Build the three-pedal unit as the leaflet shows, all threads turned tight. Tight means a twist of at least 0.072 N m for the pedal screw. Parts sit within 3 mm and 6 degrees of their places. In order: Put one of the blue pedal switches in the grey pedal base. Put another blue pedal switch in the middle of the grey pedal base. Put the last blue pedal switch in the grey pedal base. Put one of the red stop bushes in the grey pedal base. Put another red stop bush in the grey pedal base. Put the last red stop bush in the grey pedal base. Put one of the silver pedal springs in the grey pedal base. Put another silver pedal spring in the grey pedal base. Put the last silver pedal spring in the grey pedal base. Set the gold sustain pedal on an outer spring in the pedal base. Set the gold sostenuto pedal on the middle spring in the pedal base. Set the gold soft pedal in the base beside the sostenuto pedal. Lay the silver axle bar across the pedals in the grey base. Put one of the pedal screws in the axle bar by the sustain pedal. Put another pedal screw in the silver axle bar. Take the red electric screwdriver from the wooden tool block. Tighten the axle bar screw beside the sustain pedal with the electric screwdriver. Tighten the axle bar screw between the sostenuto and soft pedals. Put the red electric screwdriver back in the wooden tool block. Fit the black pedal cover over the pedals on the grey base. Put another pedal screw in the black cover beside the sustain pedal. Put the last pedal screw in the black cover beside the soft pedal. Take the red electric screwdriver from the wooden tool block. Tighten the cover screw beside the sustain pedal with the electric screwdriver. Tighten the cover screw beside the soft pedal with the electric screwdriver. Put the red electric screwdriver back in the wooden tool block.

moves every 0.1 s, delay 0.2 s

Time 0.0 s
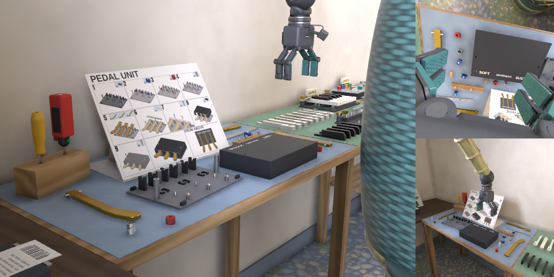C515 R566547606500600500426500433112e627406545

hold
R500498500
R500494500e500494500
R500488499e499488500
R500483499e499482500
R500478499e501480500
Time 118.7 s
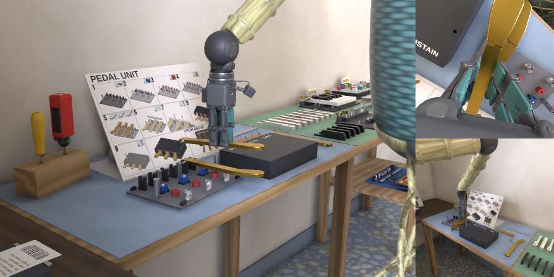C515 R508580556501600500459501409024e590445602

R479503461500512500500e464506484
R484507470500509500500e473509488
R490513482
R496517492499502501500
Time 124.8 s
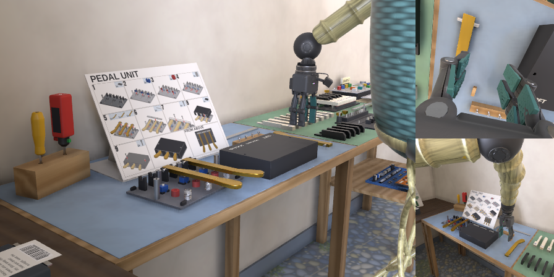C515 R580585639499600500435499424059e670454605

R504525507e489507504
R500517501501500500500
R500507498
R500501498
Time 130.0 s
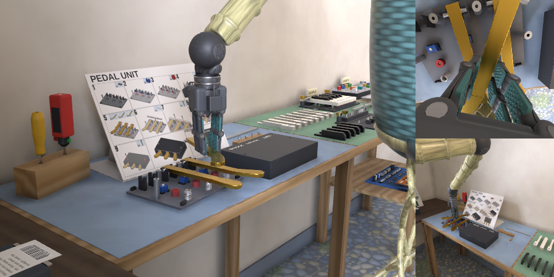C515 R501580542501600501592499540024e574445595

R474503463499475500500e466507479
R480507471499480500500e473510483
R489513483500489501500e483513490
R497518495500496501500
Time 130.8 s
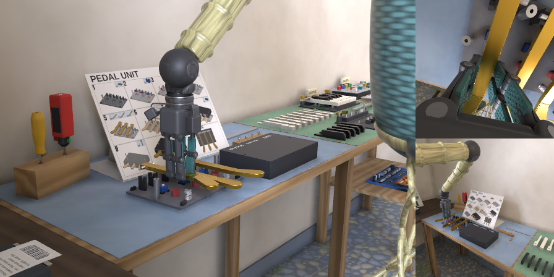C515 R485589519500600500559499581024e551453583

hold
hold
R500499500
R500500499
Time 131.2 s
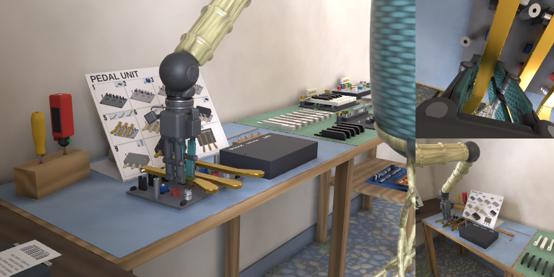C515 R485590519500600501559499581024e551454582

R500502499
R500504500
R500505500
R500505500
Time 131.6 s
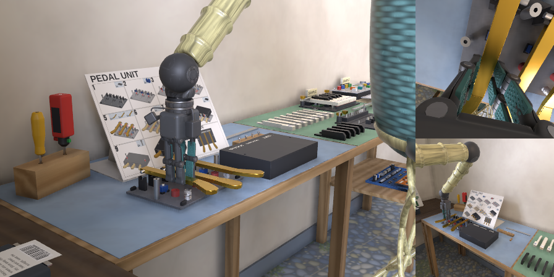C515 R485590519500600501559499580024e551455582

R500505500
R499504500
R499504499e501505501
R500502499
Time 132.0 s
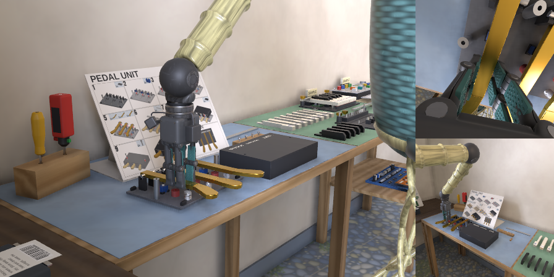C515 R485593519500600501559499580024e550456582

R500501500
hold
hold
R500500500
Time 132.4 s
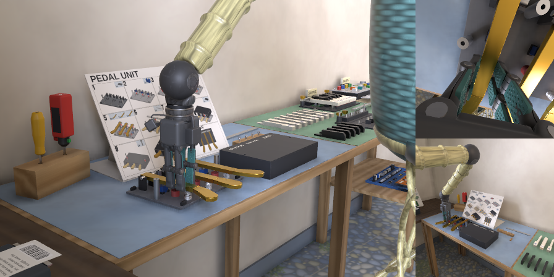C515 R485594519500600501559499580024e550458582

R500501500500500500510
hold
hold
hold
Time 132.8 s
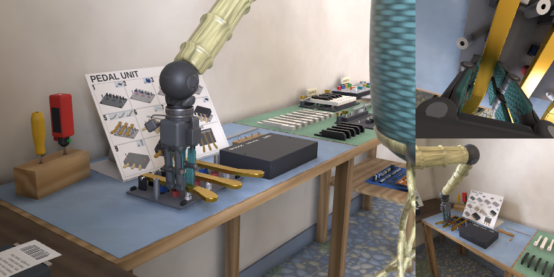C515 R485595519500600501559499580027e550458582

R500499500
R500494500
R500486501
R501474504500502500500e510482506
R504466511500504500500e517478510
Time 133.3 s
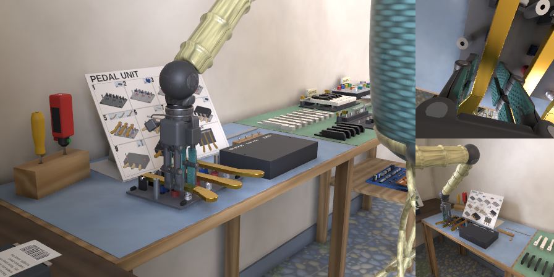C515 R485594519500600501559499580034e550457582

R511474526500508500500e527480517
R518487540500513500503e535487522
R522495547500515500500e539493524
R523499548500514500500e538497522
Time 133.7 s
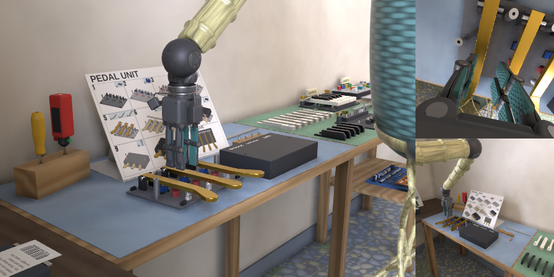C515 R487582525500600501565500576034e557449586

R522500547500514500500e539497521
R522500547500515499500e538498519
R523500548500514499500e538498517
R523500548500514500500e538498515
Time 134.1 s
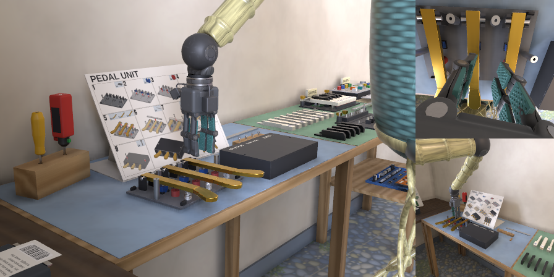C515 R497581546499600500580500560037e574447596

R523501548500514500503e538500514
R522500548501514500500e536500512
R521499548501515500500e534500510
R520499547500515499500e533502509
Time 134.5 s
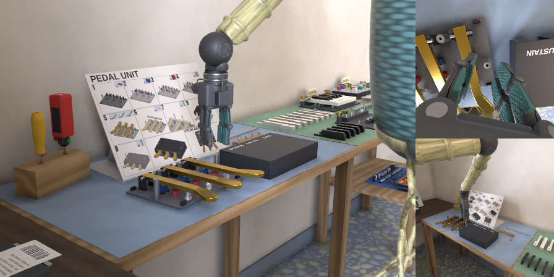C515 R507581567500600500591500542039e592446603

R518500549500514499500e531503508
R516500550500514500503e527503506
R514500551500515500500e525504505
R513500551501515500500e521505504
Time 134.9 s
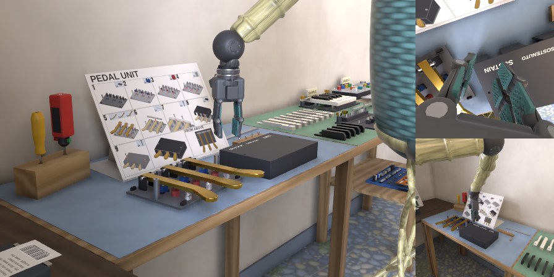C515 R515581585500600500597500523040e607447607

R511500551501514500500e516505503
R508499551501514500500e513507503
R507499551500514500500e511509503
R507500552500514500504e506508502
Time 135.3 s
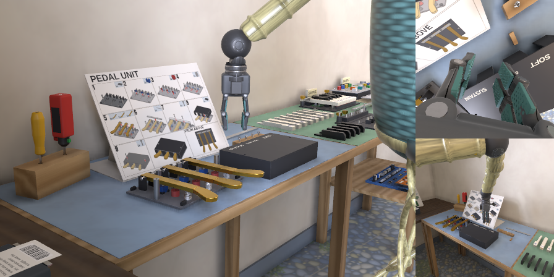C515 R522581611500600500600500498043e616449609

R506500552501514500500e504508501
R506500552501514500500e501509501
R506499551501515500500e499510501
R505499552501515500500e495512501
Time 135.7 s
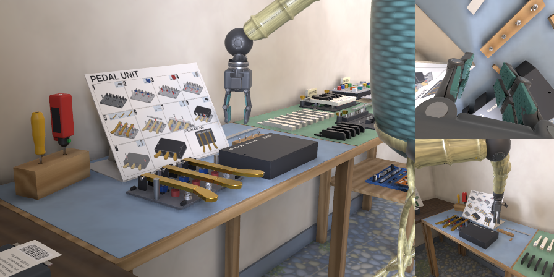C515 R525581634500600499597500477047e620453610

R506500552501514500500e492514501
R506501551501514500503e489513500
R506507548501514500500e487520500
R506514542501514500500
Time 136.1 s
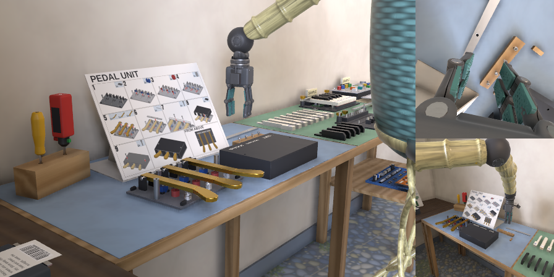C515 R528581657500600499590500456047e618459611

R505525527501510500500
R502529512501505500500
R500526503
R499517499
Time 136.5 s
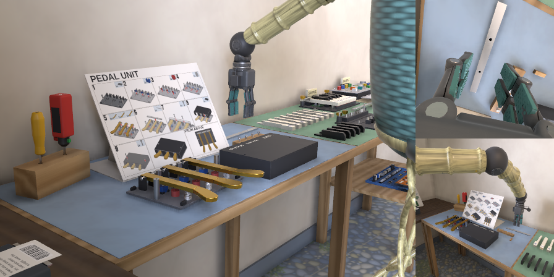C515 R531587675500600499580500440050e612469610

R500508499
R500502499
hold
hold
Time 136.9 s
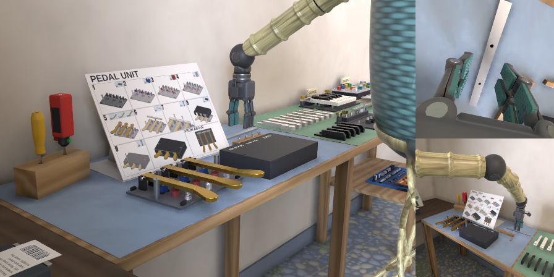C515 R531596676500600500579500439050e608474610

hold
hold
R500502499500500500494
R500507499500500500485
R500511499
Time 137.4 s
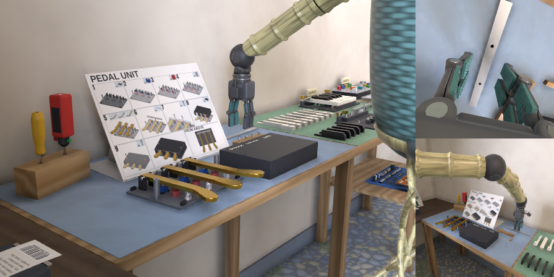C515 R531596676500600500579500439049e608474610

R500513499500500500497
R500512499
R500508499
R499503499
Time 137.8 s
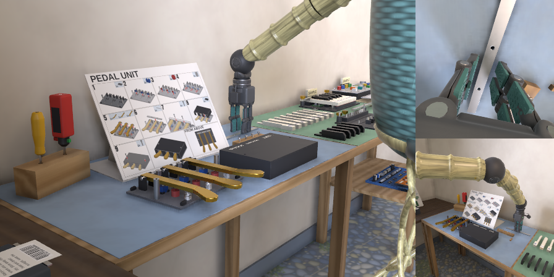C515 R531601675500600500579500439031e607477609

hold
hold
R500500500500500500480
hold
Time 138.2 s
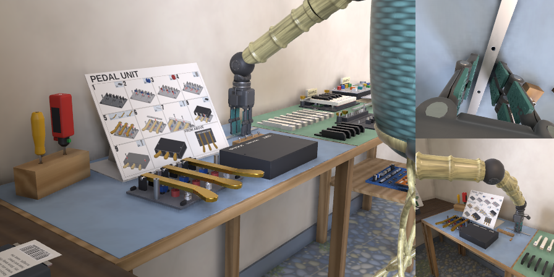C515 R531602675500600500579500439031e606479609

hold
hold
R500499499
R500493499500500500492
R500485499
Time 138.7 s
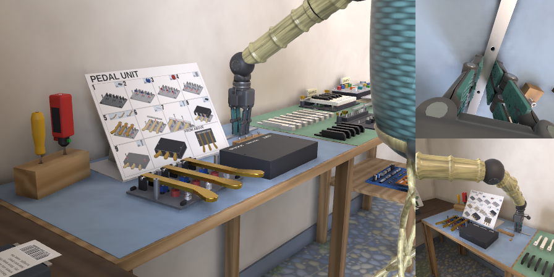C515 R531602676500600500579500439018e606479609

R501471496e513482504
R503462490
R509467474
R513479458500499500500
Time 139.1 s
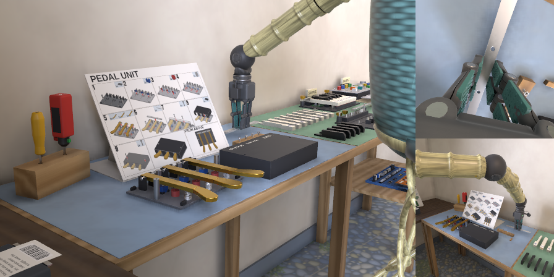C515 R531594674500600500579500439018e609474610

R516488450e533472502
R515491448e530479501
R510493447
R503493446
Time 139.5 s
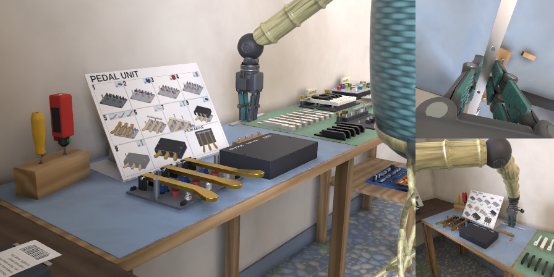C515 R536586660500600501579501439018e622459611

R494494447
R485496448499499499500e491489498
R477498450e482493498
R472499453e474493497
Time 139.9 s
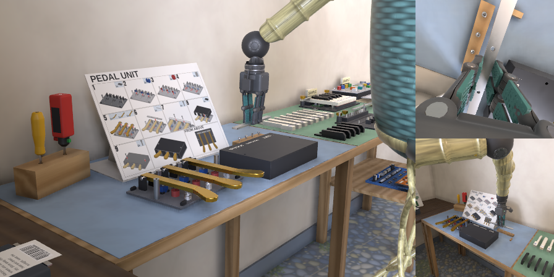C515 R538584637499600501579501439018e628451610

R469499455e469494496
R468499456e468494495
R467498456e466495494
R467498457e465496493
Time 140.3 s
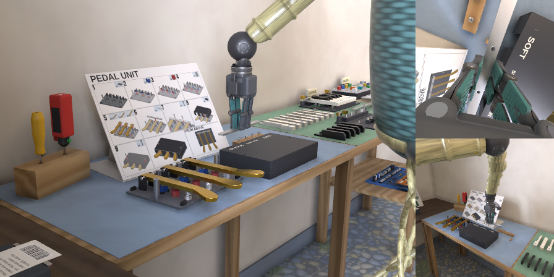C515 R525583614500600500580500440018e618448609

R467499457e465497492
R467500457e463497490
R468499456e463498489
R468499456e464498488
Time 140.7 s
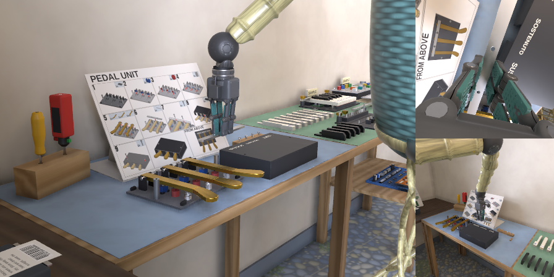C515 R512583598500600500580500440018e602446606

R468499457500499501500e462499486
R468499457e463500485
R467499457e462501483
R468499457e463501482
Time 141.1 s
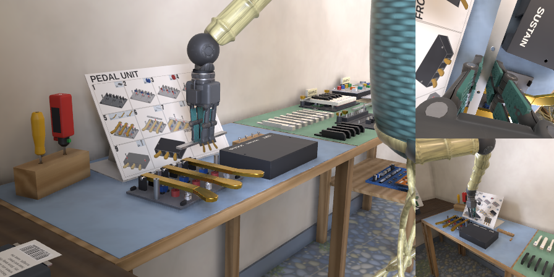C515 R496583576500600501580501441018e585445600

R468499458e464502481
R471500461e466504481
R478506469e473507485
R485511479e480510489
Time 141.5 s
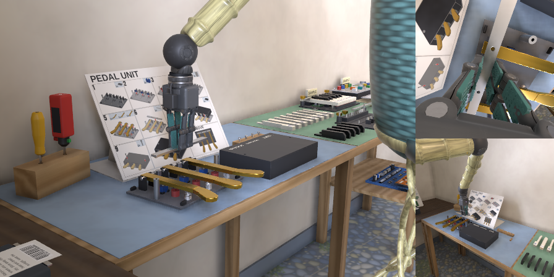C515 R482582558500600501580501441018e568445592

R492513490e488510494
R498513496e493510497
R500507500e497505499
R500502500e501502501
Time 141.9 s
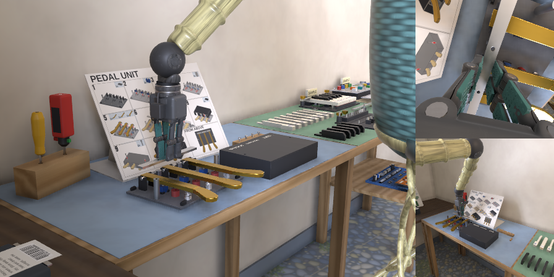C515 R476587550500600501580501441018e558449587

hold
hold
R500500500
R500502500
R500504500501500499500
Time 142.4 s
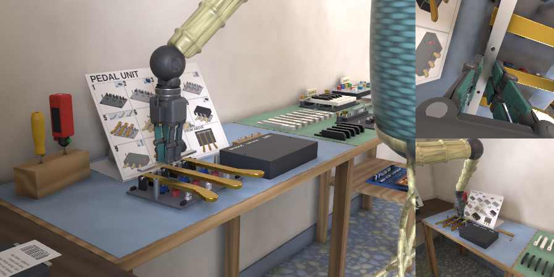C515 R476588550499600500580501441018e558451587

R500505500
R500505499
R500504499
R500504499
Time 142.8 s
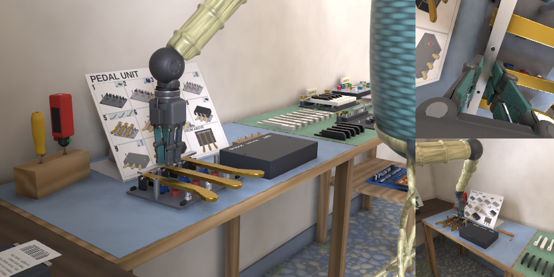C515 R476590550500600501580501441018e557452586

hold
hold
hold
hold
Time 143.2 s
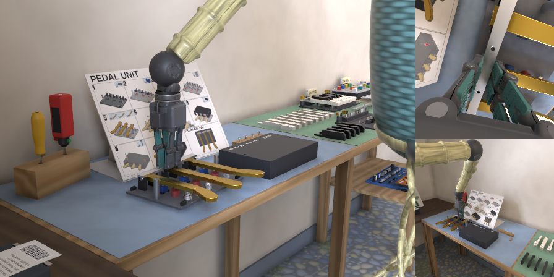C515 R476592550500600501580501441018e556453586

R500500500500500500510
hold
hold
hold
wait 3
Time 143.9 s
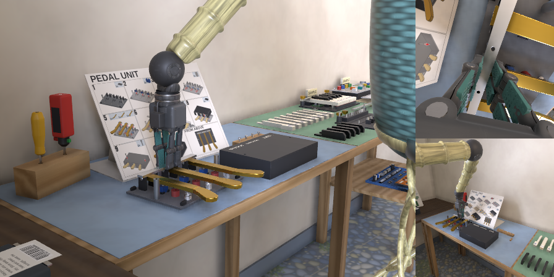C515 R476592550500600501580501441018e556453586

hold
R500496500
R500491500
R502483503500498500500
R506474508500496500500e516484508
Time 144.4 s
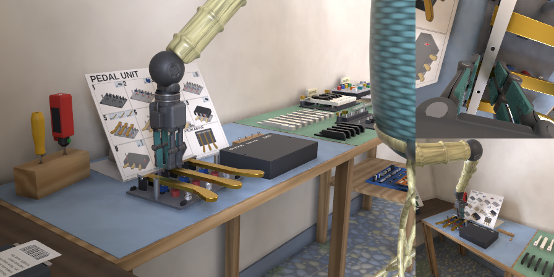C515 R476592550500600501580501441028e556452586

R513476520500492500500e525486514
R522488534500487500500e532494519
R527498543500484500500e536499521
R527501545500483500500e538502521
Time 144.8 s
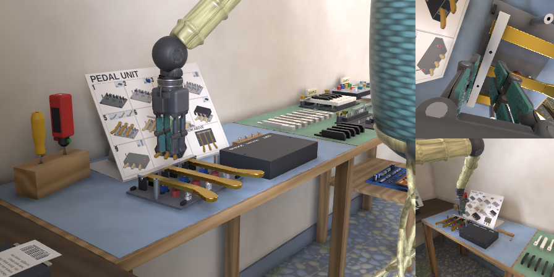C515 R477583553500600501583501444028e563446589

R527500543500483499500e537503519
R528500542500483499500e536503517
R528500543500484500500e537503516
R528500544500484500500e538504515
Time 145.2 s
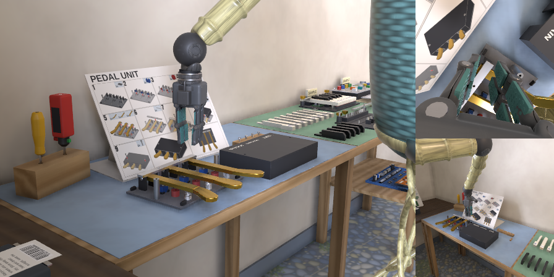C515 R490582573500600501595500469028e579447598

R528500544500483500500e537504513
R528500543500483500500e534505511
R527499542500483500500e534506510
R527499542500483500500e534507509
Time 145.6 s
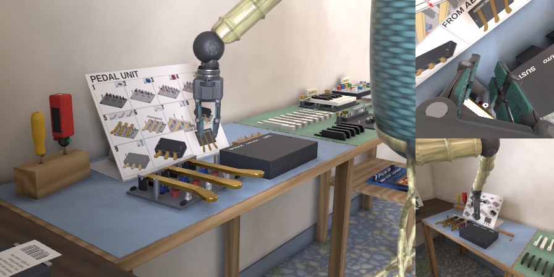C515 R503582593500600500600501494028e595448605

R527500543501483500500e531505507
R527500543501484500500e530506506
R527499543500484500503e529506505
R528500543500483499500e528507504
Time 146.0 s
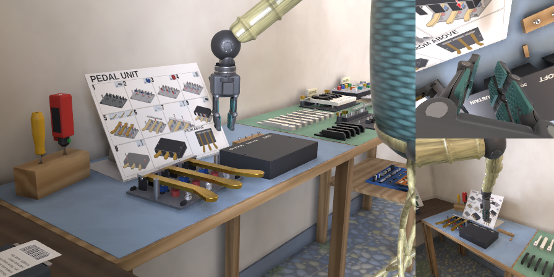C515 R515582611499600500598501519028e610451609

R524505537501485500500e521509503
R517515527501488500500e511515503
R510519516500492500500
R504517507
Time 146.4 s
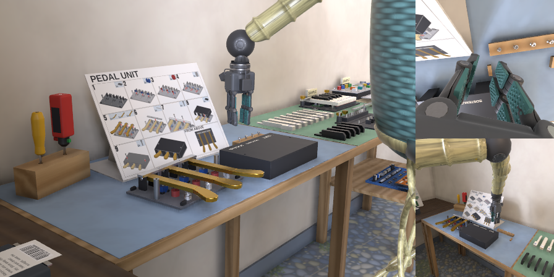C515 R527583630500600500591500542031e622454610

R500512500
hold
hold
hold
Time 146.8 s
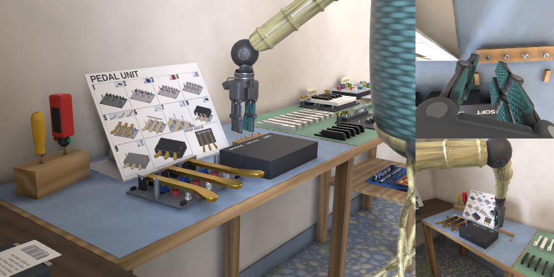C515 R529590634500600499587501549031e622459611

hold
R500504500
R500509500500500500495
R500513499
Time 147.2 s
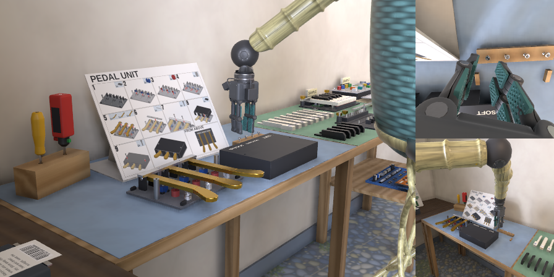C515 R529590634500600500588501548031e622459611

R499514499501500500496
R500513499
R500509499
R499504500500500500500
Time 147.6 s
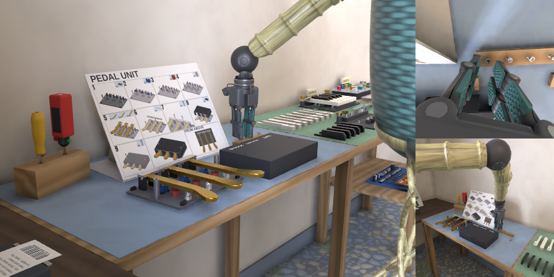C515 R529595634500600500588500548022e620462611

hold
hold
R500499499500500500478
hold
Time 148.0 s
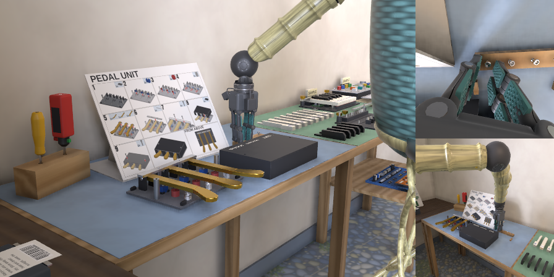C515 R529598634500600500588500548023e619463611

hold
hold
R500499499
R500493499
